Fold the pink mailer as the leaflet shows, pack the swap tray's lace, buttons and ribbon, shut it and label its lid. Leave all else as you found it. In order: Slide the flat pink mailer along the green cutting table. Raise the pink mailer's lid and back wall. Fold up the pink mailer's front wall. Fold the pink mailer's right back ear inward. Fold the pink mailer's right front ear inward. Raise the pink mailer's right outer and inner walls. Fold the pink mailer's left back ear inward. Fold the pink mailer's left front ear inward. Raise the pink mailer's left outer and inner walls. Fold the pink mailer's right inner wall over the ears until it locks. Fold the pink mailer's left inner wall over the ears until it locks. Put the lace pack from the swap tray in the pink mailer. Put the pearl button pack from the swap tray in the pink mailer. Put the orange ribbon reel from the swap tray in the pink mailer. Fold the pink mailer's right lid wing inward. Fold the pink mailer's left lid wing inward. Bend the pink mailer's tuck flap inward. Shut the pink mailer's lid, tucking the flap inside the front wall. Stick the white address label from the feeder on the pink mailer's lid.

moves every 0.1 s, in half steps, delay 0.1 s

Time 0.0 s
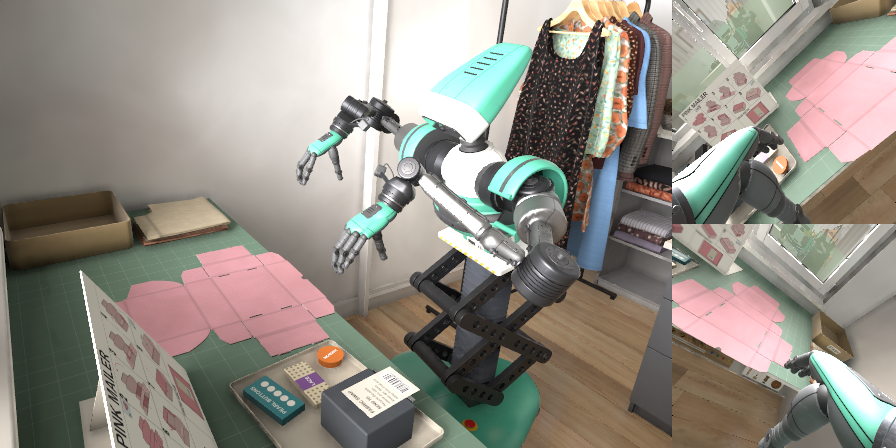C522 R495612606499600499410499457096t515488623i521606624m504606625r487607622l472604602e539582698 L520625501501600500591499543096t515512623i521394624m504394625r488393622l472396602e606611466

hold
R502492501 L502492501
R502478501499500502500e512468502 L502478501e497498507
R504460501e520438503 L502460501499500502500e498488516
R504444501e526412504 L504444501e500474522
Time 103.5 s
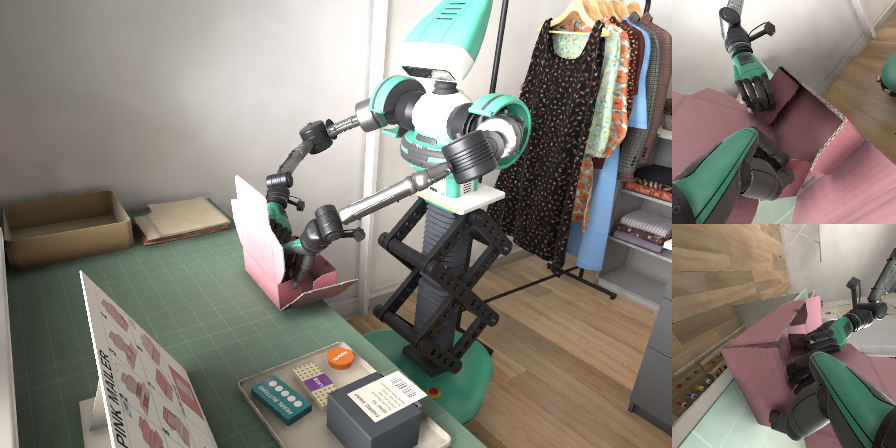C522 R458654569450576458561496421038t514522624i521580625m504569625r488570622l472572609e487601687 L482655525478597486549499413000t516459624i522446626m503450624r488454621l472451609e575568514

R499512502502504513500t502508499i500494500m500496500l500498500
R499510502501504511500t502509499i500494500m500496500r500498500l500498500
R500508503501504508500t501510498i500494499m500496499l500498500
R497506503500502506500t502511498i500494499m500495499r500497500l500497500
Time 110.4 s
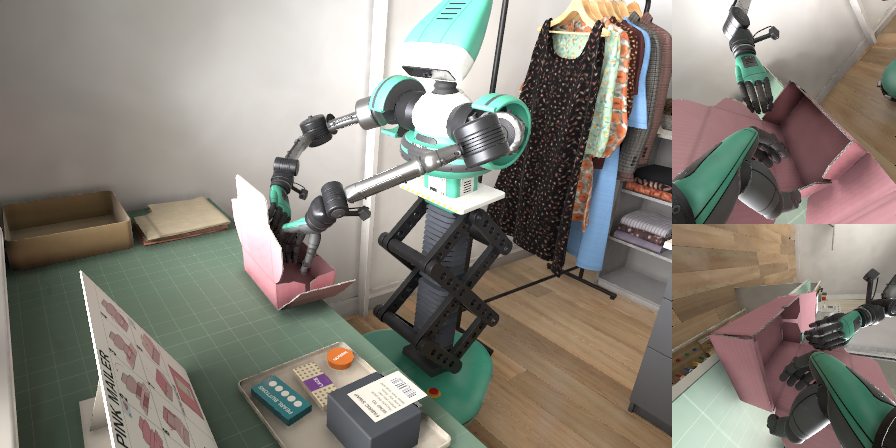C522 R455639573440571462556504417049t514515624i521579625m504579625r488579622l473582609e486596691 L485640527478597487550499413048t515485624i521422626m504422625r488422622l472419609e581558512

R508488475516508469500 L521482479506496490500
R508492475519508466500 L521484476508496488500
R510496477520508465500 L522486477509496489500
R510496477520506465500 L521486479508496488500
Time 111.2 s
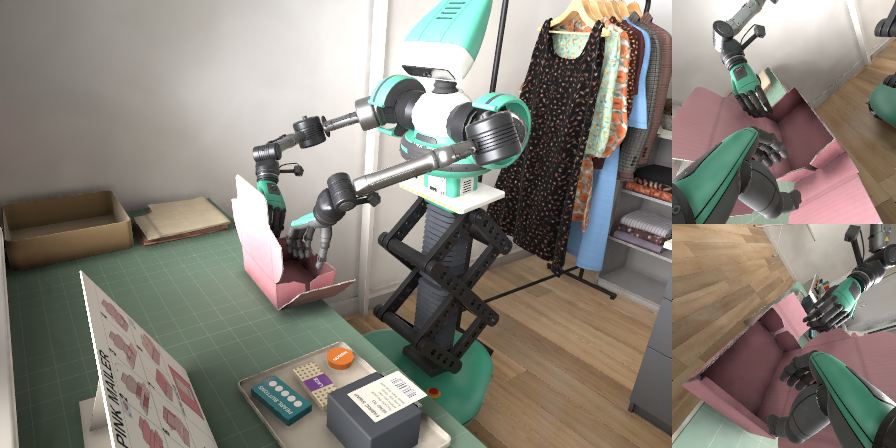C522 R460638564478597488549500413049t514515624i521579625m504579625r488580622l473582609e482593669 L494634518493600495554500416048t515485624i521422626m504422625r488422622l472419609e585557510

R507498477519508466500 L521486476508494488500
R507502477518506468500 L524488476508494491500
R506514484511504478500 L528490468513488503500
R502532494505502491500 L531496461518482516500
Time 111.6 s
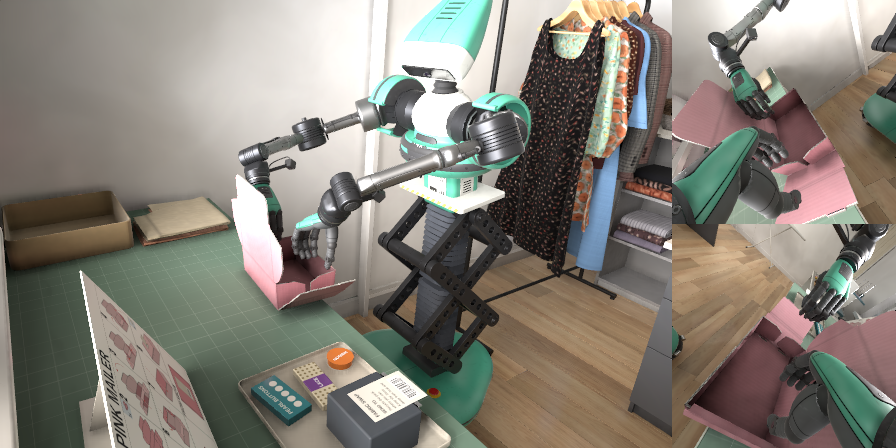C522 R463639560500600499545499411049t514515624i521579625m504579625r488580622l473582609e483592657 L499631513498600502559503419048t515485624i521422626m504422625r488422622l472419609e589557509

R502542501 L535500456521476521500
R502544501e503512500 L535500456520476523500
R502544501 L535500456522476524500
R499544502 L535502456522476524500
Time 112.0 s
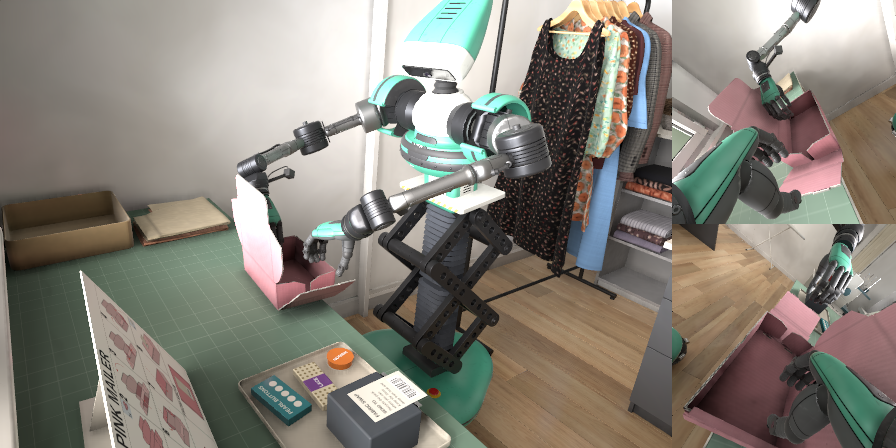C522 R463648560500600500545500411049t514515624i521579625m504579625r488580622l473582609e484595656 L505631505481597514569524432048t515485624i521422626m504422625r488422622l472419609e603564505

R500542500 L535502456522474524500
R500542500 L534502458522474524500
R500542500 L534502458522476524500
R500542500 L534504458520478523500
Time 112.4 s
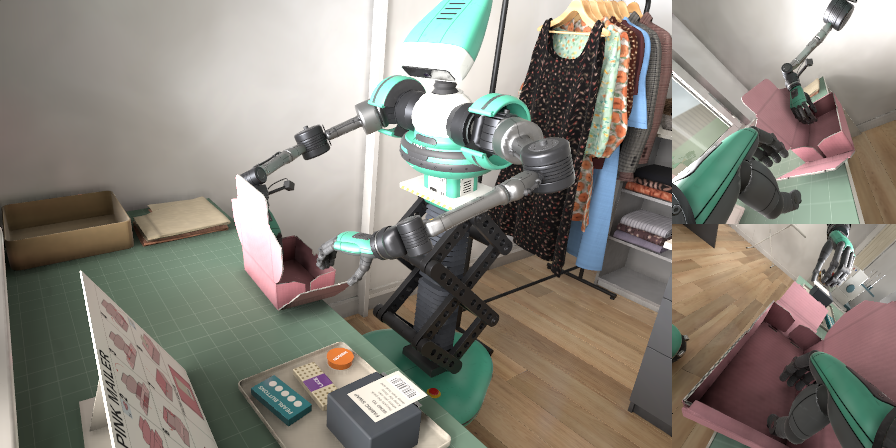C522 R463655560500600500545500411049t514515624i521579625m504579625r488580622l473582609e485598655 L510631498464591522574542447048t515485624i521422626m504422625r488422622l472419609e613569504

R500534500 L527512463515484516500
R500524500 L521522470
R499518502 L515528473503498503500
R500518503 L514532475
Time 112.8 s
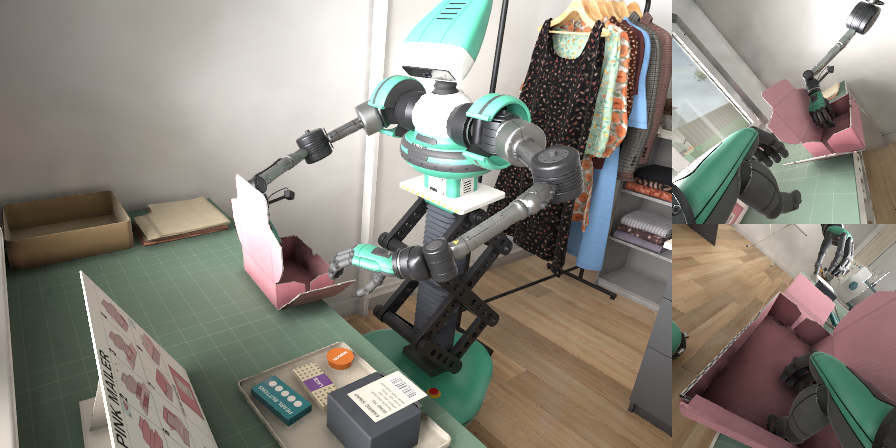C522 R463662560500600500545500411049t514515624i521579625m504579625r488580622l473582609e487601653 L516635490454585526574553458048t515485624i521422626m504422625r488422622l472419609e618574505

R502516501 L515532476
R502518501 L515532476
R502524501i500501500 L514532475
R500530503m500502500 L514532475
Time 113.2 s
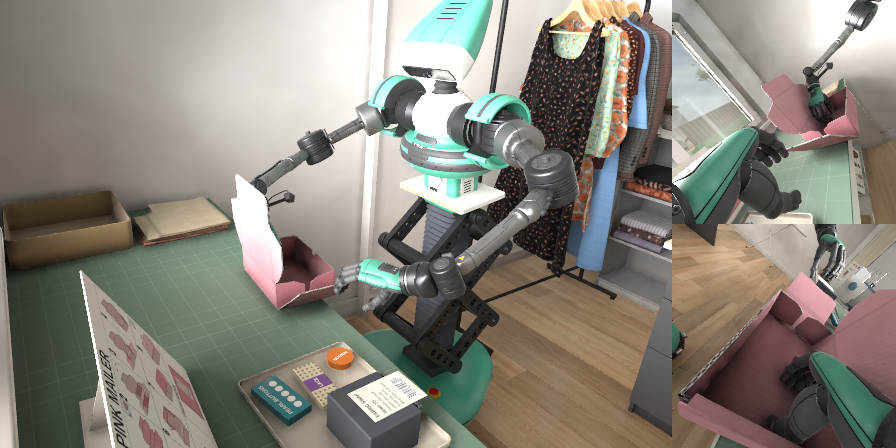C522 R463663560500600499545499411049t514514624i521577625m504578625r488580622l473582609e487602653 L519641485453585526574553459048t515485624i521422626m504422625r488422622l472419609e616577505

Rt501500501i500503501m500502501 L507520482
Rm500503501
Ri501504501
Ri501505501
Rm500503501 L497502497
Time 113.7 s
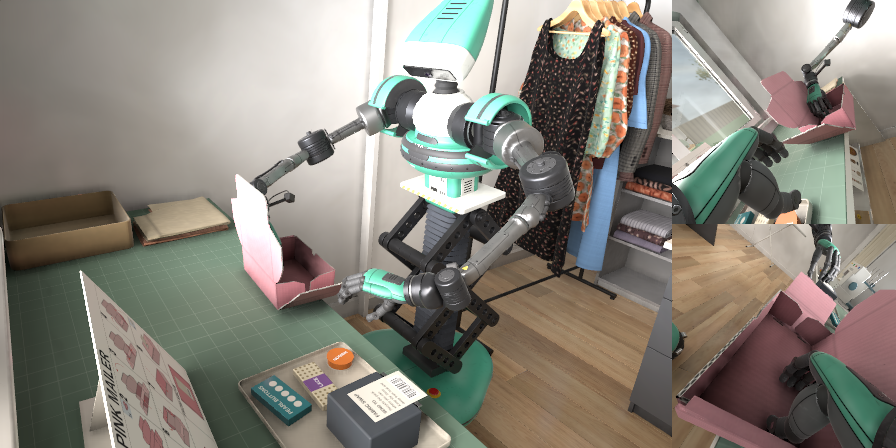C522 R463663560500600499545499411049t515514625i521577625m504579625r488580622l473582609e487601652 L520643483453585526574553459048t515485624i521422626m504422625r488422622l472419609e614578505

Ri500506501
Rm500503501
Rt501501500i500507501 L494504495
Rm500503501
Ri500507501 L494504495
Ri500508501m500503501
hold
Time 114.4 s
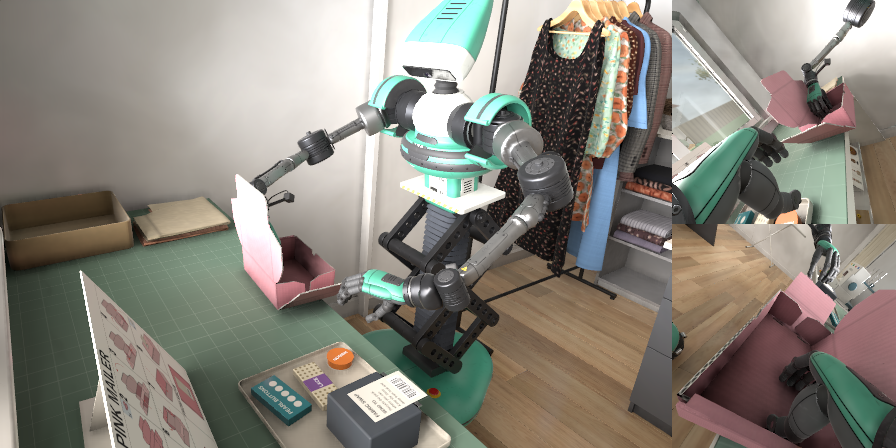C522 R463663560500600498545498411049t515515624i521577626m504579625r488580622l473582609e487602653 L520644483453585526574553459048t515485624i521422626m504422625r488422622l472419609e613579505

Ri500508500
Ri500509500 L494510500t500503500i500497500m500497500r500496500l500497500
L490534505t500506500i500494500m500494500r500494500l500494500
Ri499509500 L488560511
L487574512r500497500e466528505
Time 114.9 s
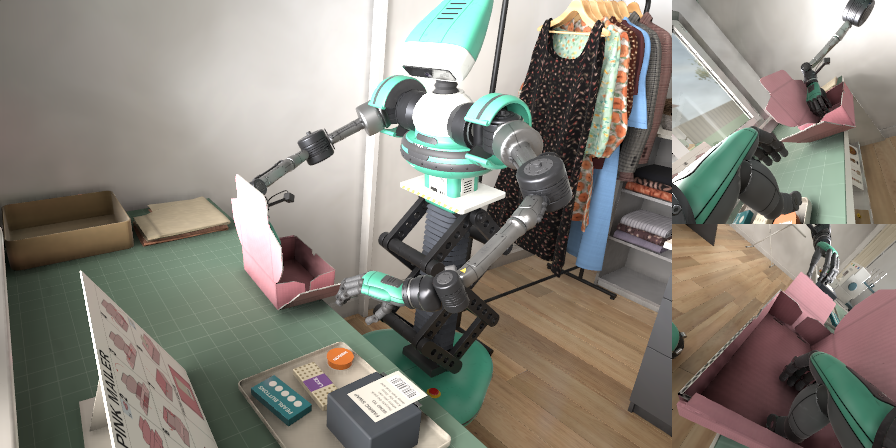C522 R463663560500600499545499411050t515515624i521579625m504580625r488580622l473582609e487602653 L519647484454585526574553458056t515489624i521418626m504417625r488417622l472414609e611582506

L486562517e472522505
Rm500503501 L478522528498502499500e494502500
Rt500500501i500506501 L473484540e514482496
Ri500505501 L466458545498506496500e515468495
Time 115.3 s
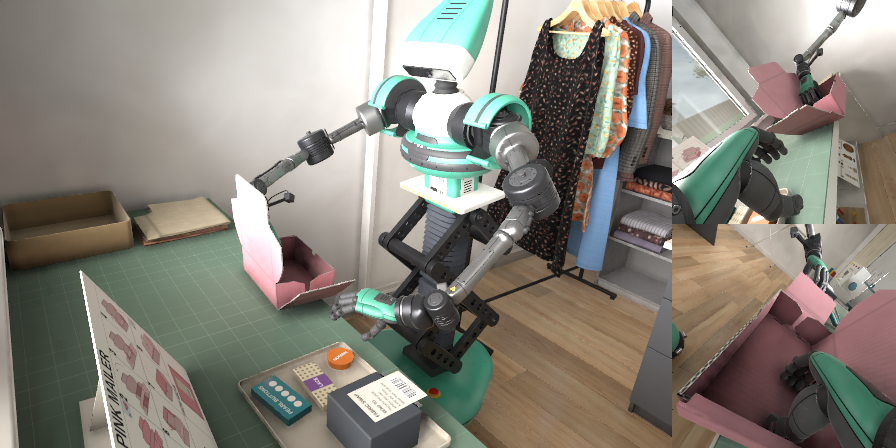C522 R463663560500600499545499411051t515514624i521581625m504579625r488580622l473582609e487602653 L516656489454585526573553458060t515491624i521416626m504416625r488415622l472413609e609583506

L468452543495508493500
Rt500499500 L466452542495514490500
L467450541494516489500
Ri500504500 L465454544494520489500
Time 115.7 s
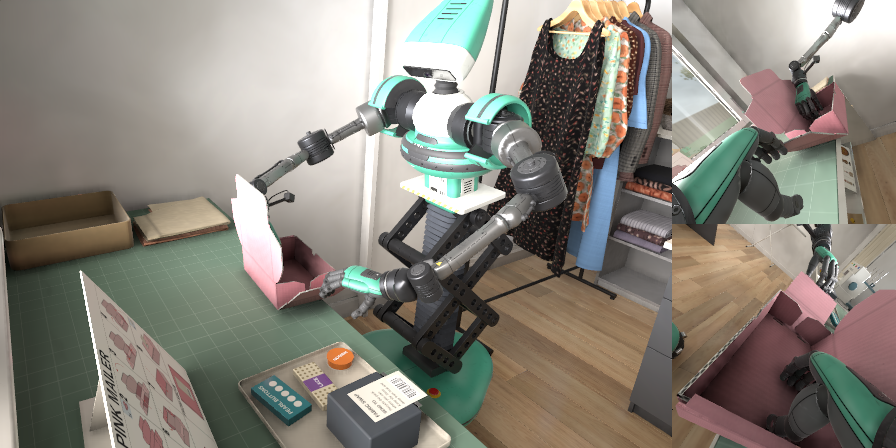C522 R463663560500600499545499411051t515514625i521581626m504580625r488580622l473582609e487602653 L511646498460588527573548451060t515491624i521416626m504416625r488415622l472413609e609576505

L461462548492520488500
Rm499503501 L457468550492520488500
L453472552491520486500
Ri501504501m499503501 L451474553489520488500i501499499
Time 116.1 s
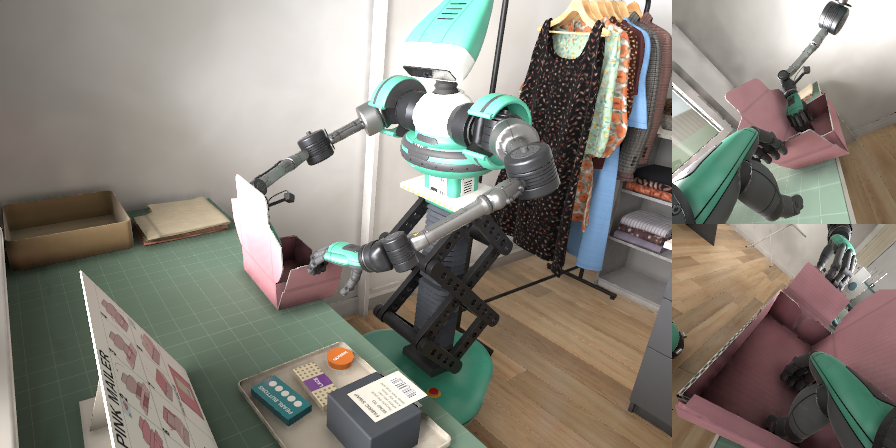C522 R463663560500600499545499411051t515514625i521580625m504579625r488580622l473582609e487602653 L504638508470592526569539439060t515491624i520416626m504416625r488415622l472413609e601570505

L451480553488522490500i501500500
Ri501503501 L450492552484522497500
Ri501503500 L447504549480524504500
L447518546478524510500e446496517
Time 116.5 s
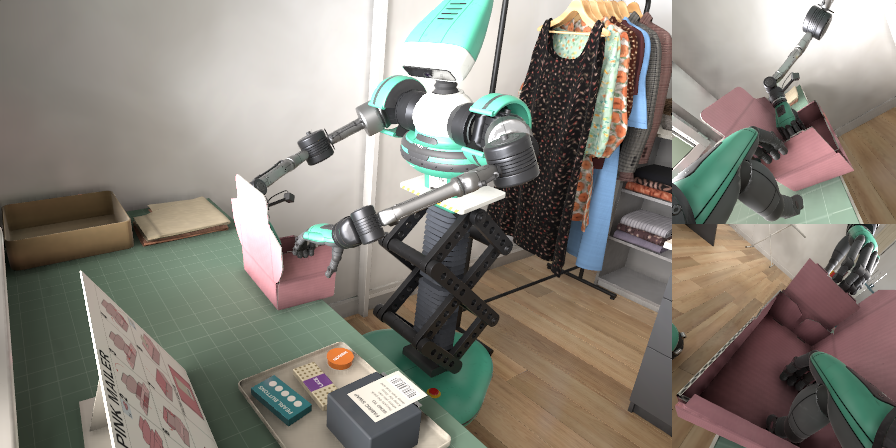C522 R463663560500600498545498411051t515514625i521580626m504580625r488580622l473582609e487602653 L495635518478595520560530426060t515491624i521416626m504416625r488415622l472413609e590567507

Rt500500499 L450530542480522514500e454502516
L461544532480516520500i499498500
Rt500501500m500502501 L472554523481510525500i499496500
Ri501503501 L481554510479506527500
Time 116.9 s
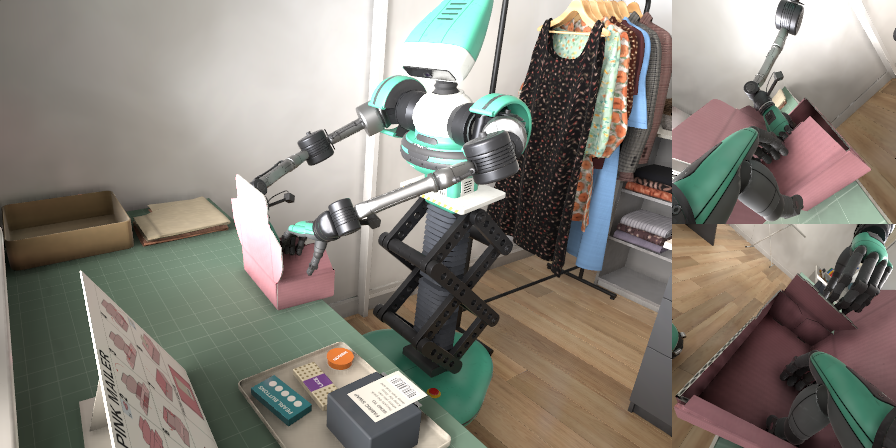C522 R463663560500600498545498411052t515513624i521580625m504580625r488580622l473582609e487602653 L486641526470595510546524415059t515491624i521417626m504416625r488415622l472413609e584569509

Ri501502501 L487552502481506528500
L492548501479504530500
L494540500481504528500
Ri501502500 L496522499487502518500
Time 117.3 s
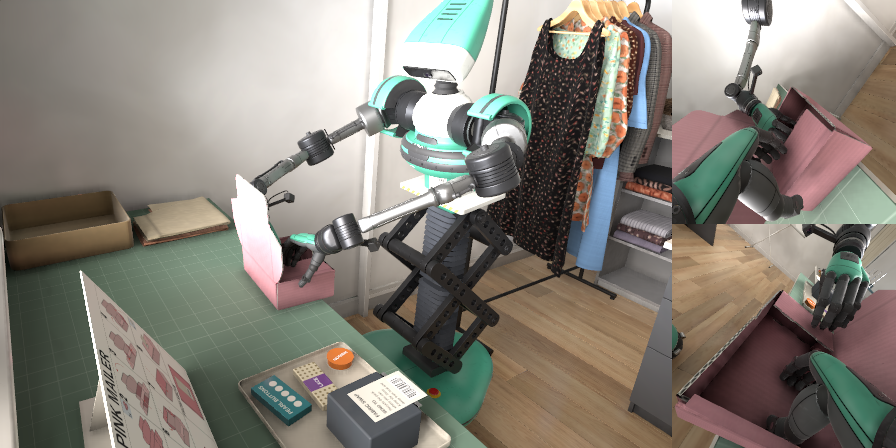C522 R463663560500600498545498411052t515514624i521580626m504580625r488580622l473582609e487602653 L484650527451587499538520410061t515491624i520414626m504416625r488415622l472413609e588576508

Rt499502500 L495510496i500501499
hold
Rt499502501m500501501 L497504497i501501500
Ri501501501 Lt500499500i501503500m500501500r500501500
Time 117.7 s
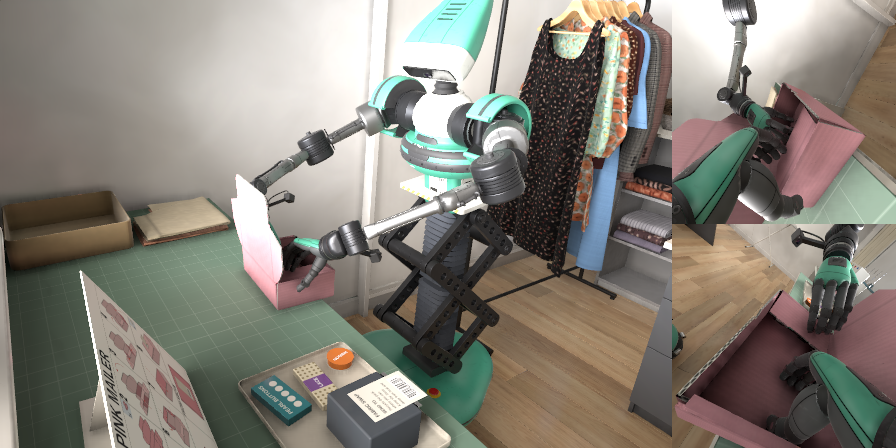C522 R463663560500600498545498410052t515514624i521580625m504580625r488580622l473582609e487602653 L483651527446584496536519409061t515491624i520414625m504416625r488415622l472413609e589577508

L497508500496498502500t500495500i501507500m500505500r500505500l500504500
L496514502490498505500i500506500
Rt499502500 L496518505486498507500t500495500i500506501m500505500r500505500l500504500
L495518506483498507500t500496500i500505500m500505500r500505500l500504500
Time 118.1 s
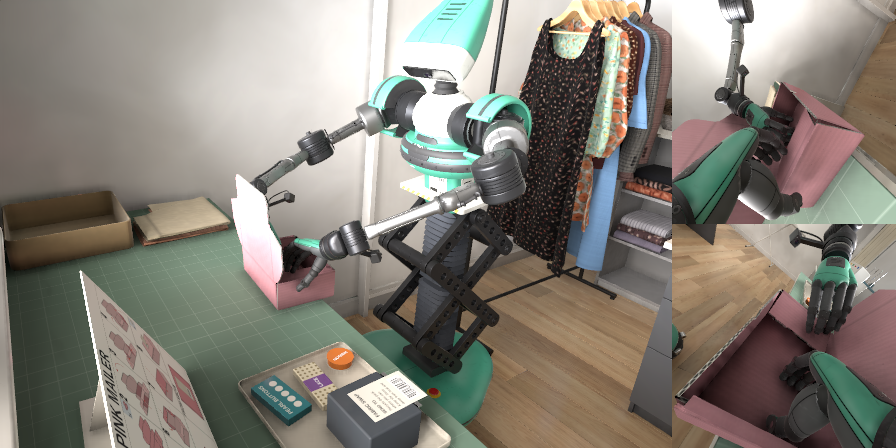C522 R463663560500600498545499410051t515514625i521580626m504580626r488580622l473582609e487602653 L483652527444583492537516408052t515487624i521418625m504420625r488420622l472417610e590577508

Ri500501500 L495518503483496507500t500496500i500505500m500505500r500505500l500504500
L497516500486496507500t500496500i500499500m500505500r500505500l500504500
L498514496490496505500t500501500m500504500r500505500l500504500
Rt499502499i501500500m501501500 L498514496489496504500m500504500r500505500l500504500
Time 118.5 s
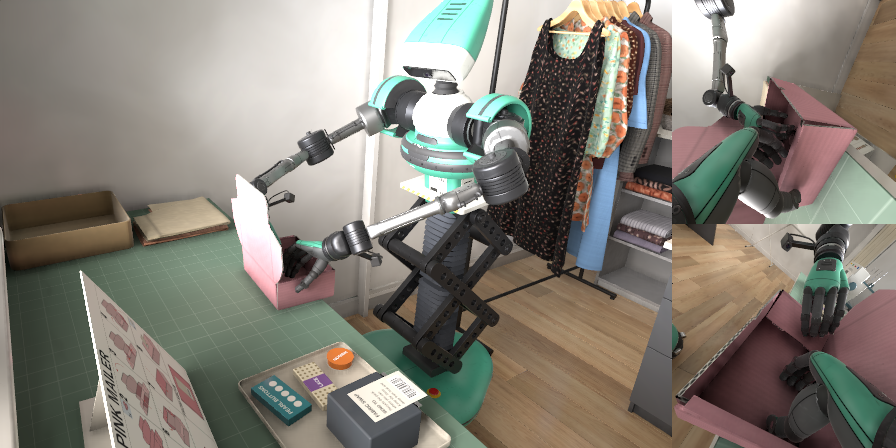C522 R463663560500600499545499410051t515514625i521580626m504580625r488580622l473582609e487602653 L483655528441579483538509408045t515484624i520420625m504427625r488426622l472422610e591577508

Rt499503499 L498514496489496504500m500504500r500505500l500504500
L498512496489496504500m500504500r500505500l500504500
L500512494489494504500m500501500r500505500l500504500
L500514494489494504500t500491499i501504500r500498500l500501500
